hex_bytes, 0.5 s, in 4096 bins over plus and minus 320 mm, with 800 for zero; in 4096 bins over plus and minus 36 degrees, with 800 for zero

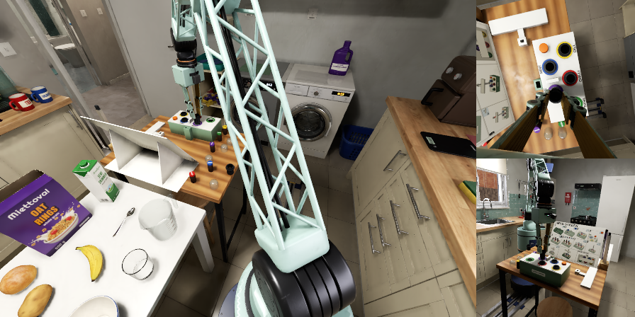R -229 507 896, 0 100 0, 65 0 76, 32. Base. Camera 659, 0 69 73, 100 0 0

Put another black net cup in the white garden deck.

801801867800800800D93800800800
